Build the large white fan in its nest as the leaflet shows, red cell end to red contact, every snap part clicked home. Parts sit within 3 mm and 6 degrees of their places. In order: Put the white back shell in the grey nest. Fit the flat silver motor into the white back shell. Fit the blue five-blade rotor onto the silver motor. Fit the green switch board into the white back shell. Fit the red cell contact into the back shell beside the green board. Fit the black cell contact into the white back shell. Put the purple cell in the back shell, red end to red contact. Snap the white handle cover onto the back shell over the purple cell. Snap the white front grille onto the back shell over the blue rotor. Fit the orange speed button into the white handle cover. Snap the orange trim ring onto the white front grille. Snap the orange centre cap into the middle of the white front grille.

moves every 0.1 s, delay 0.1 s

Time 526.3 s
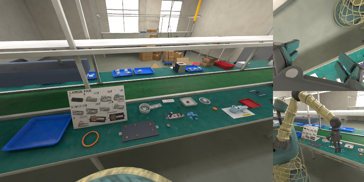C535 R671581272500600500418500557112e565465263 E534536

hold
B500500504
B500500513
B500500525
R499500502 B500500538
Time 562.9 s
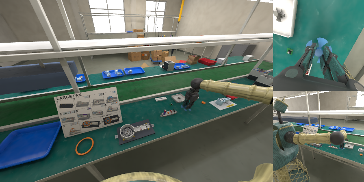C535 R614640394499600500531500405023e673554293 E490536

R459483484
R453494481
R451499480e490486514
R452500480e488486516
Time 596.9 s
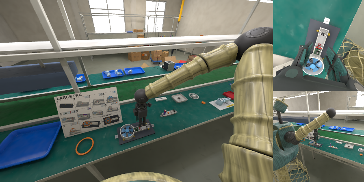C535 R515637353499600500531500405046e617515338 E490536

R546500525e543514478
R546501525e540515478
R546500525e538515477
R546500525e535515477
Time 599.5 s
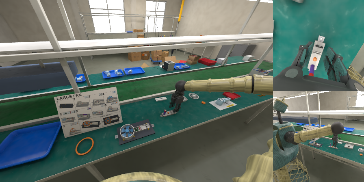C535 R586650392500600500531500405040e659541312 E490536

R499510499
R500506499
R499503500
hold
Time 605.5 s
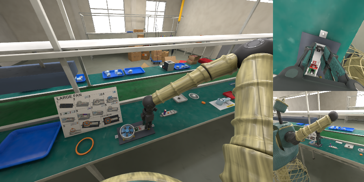C535 R523653354500600500531500405037e617522342 E490536

R500500500
hold
hold
R500490500
R501478501500500501506
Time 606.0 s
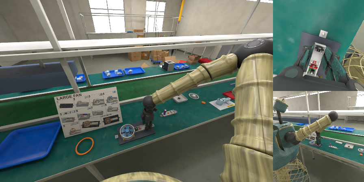C535 R523652354500600500531500405034e617521341 E490536

R504467503499500503500e525492479
R511463506498500506500e540501471
R524472515497500509500e554515466
R535484523496500511500e561530464
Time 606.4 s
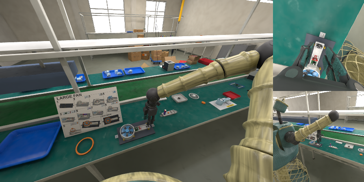C535 R528638357491600498531500405040e634522330 E490536

R540494526495500513500e560540463
R541499526495500513500e553542464
R541500526496500513500e544542466
R540499526496500513500e537539468
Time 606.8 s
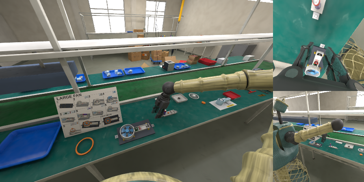C535 R546637369471595490531500405040e657540314 E490536

R540499527496500513500e530537472
R541499527496500513500e523534477
R541500526496500512500
R539501525496500511500
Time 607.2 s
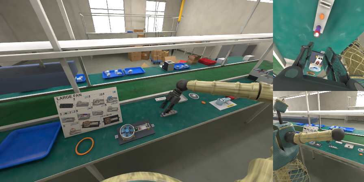C535 R564637380453587484531500405040e668555303 E490536

R534509523497500510500
R529517519497500509500
R517521511498500505500
R505519504499500502500
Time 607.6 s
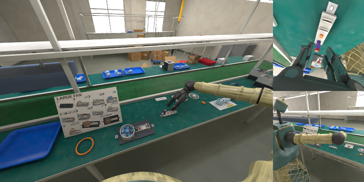C535 R577643388442579480532500405040e669560302 E490536

R498511500
R498503499
hold
hold
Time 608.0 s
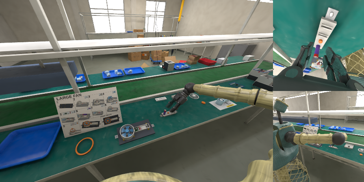C535 R577646388442579480532500405040e669561303 E490536

hold
R499500500
hold
hold
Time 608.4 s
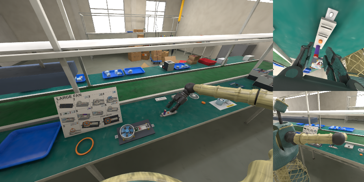C535 R577646388442579480532499405040e669561303 E490536

hold
R494506498500500500492
R488512497
R487514496
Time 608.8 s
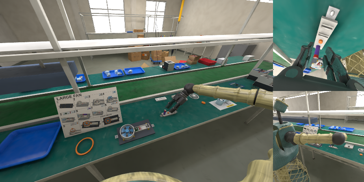C535 R574649388442579480532499405032e668561305 E490536

R489512496
R493507497
R497503499
hold
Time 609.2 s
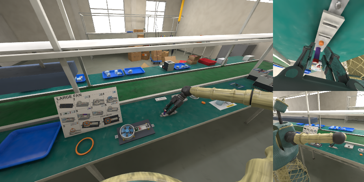C535 R572652387442579480532499405032e667561307 E490536

hold
R499499500501501500478
hold
R499499500500500500500
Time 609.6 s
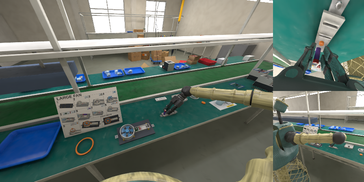C535 R571652387441579481531500405017e667561306 E490536

hold
hold
R500499499500500500493
hold
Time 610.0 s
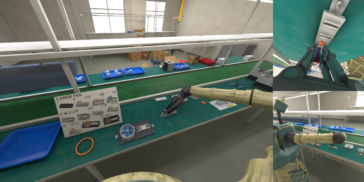C535 R571652387442579481531500405017e667561306 E490536

hold
R499500500
R499499500
R500494500
R500488500
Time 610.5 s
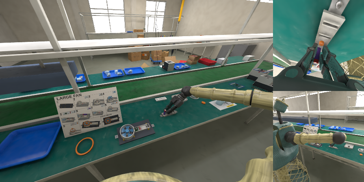C535 R571652387442579481531500405017e667561306 E490536

R500479499501500497500
R498470499502500494500e502493494
R494465496504500489500
R488467492505500485500
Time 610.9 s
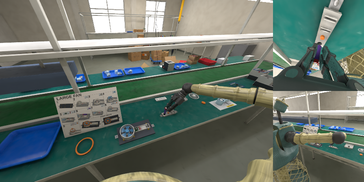C535 R571642387447583483531500405017e668557303 E490536

R480477487505500483500
R474488484505500482500
R472496483505500483500
R473499483505499483500
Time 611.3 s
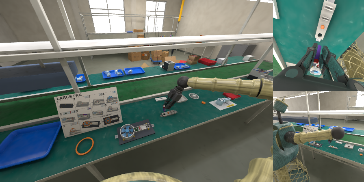C535 R562634381470595490531500405017e662543308 E490536

R474500483505500483500e469464525
R473499484506500483500e464464527
R474500484505500483500
R475500484505500484500
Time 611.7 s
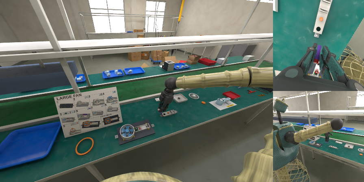C535 R549634373498600499531500405017e646527320 E490536

R474500484505500484500
R474500484505500483500
R475500485505500483500e436468528
R475499485505500483500e434474526
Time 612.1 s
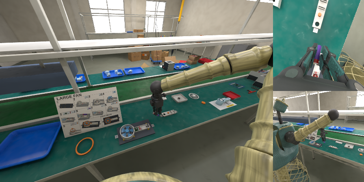C535 R540634367521598507531500405017e620510333 E490536

R475499484505500483500e428476524
R474499484506499483500e424478520
R473499483506499483500e421483517
R472500482505500484500e419488515
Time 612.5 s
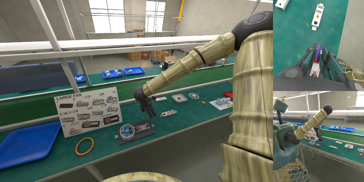C535 R529633360545588515531500405017e586501342 E490536

R472502482505501484500e418494513
R472505483505500483500e416501510
R476515485505500484500e418512510
R482524489505500485500e426522512
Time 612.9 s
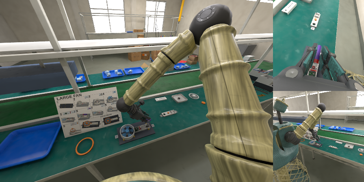C535 R517635353566572522531500405017e550501347 E490536

R491526494503500490500e450524511
R497522499501500496500e475519508
R501512500e491509504
Re498503502
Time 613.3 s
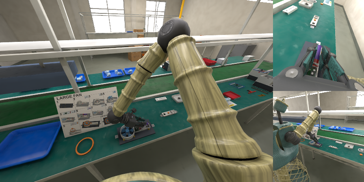C535 R513645351575562524531499405017e535509350 E490536

hold
R500499499500500500500
hold
hold
hold
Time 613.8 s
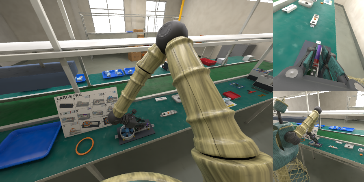C535 R514645351574562524531500405017e535509350 E490536

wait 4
R499501500
R499503501
R499504501501499499500
R499505501
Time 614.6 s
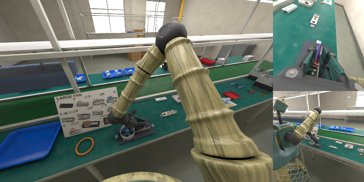C535 R513646351575562525531500405017e534510350 E490536

R499506500
R499506499e500506504
R500499500e501500500
Re500497498
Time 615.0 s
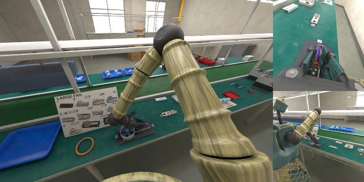C535 R513648351575562525532500405017e533511351 E490536

hold
R500500499
hold
hold
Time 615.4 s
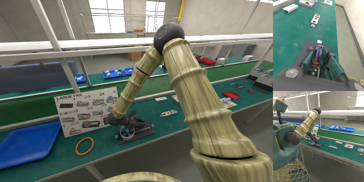C535 R513647351575562525532500405017e533511351 E490536

hold
R500501500
R500501499
hold
hold
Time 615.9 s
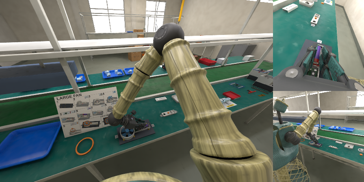C535 R513648351575562525532500405017e533511351 E490536

R501500501
hold
R499500501
hold
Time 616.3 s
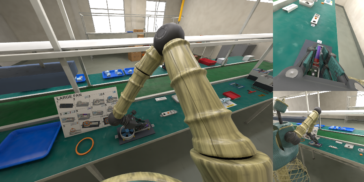C535 R513648351575562525532500405017e533511351 E490536

R498499500
R499499499
hold
R500500498
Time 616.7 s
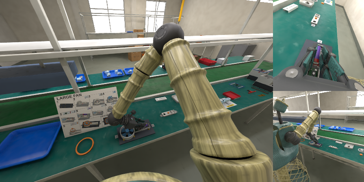C535 R513647351575562525532500405017e533511351 E490536

hold
R500500500
R501500501
hold
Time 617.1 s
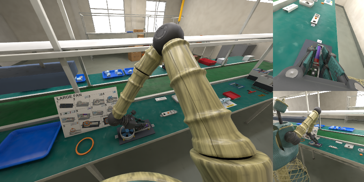C535 R513648351575562525532500405017e533511351 E490536

R500500500
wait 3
R500502500
R500505500
R500500500
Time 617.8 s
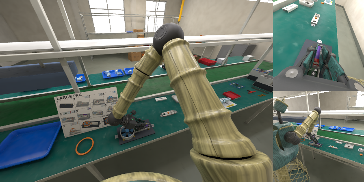C535 R513648351575562525532500405017e532511351 E490536

hold
hold
hold
hold
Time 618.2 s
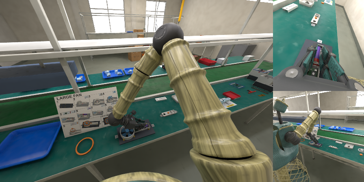C535 R513648351575562525532500405017e532511350 E490536

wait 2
R500500499
hold
R500500498
R501500499
R501500501
